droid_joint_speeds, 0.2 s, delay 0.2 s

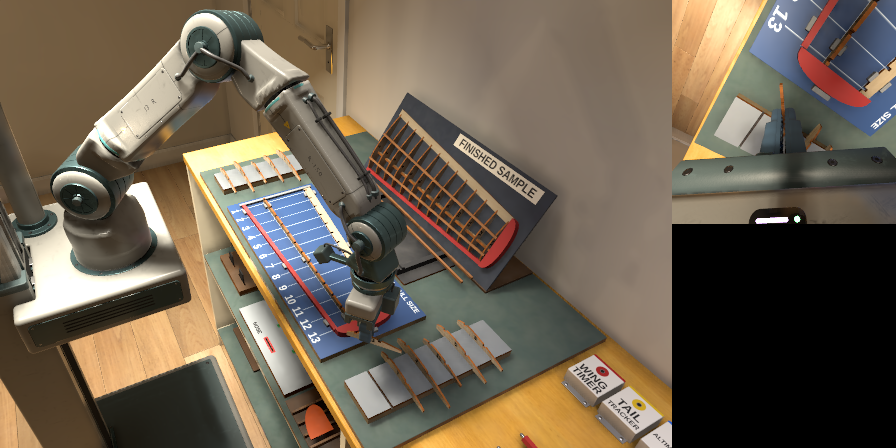R joints 32 41 -26 96 22 49 -17, 404 -416 85, -1 0 -100, 76 64 -1, 3. Torso joints 540. Base. Camera 66 -926 801, 37 69 -62, 89 -46 2

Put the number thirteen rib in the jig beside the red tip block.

[-0.02, -0.16, 0.29, 0.23, -0.31, -0.13, -0.83, 1.00, 0.000, 0.000, 0.000, 0.00]
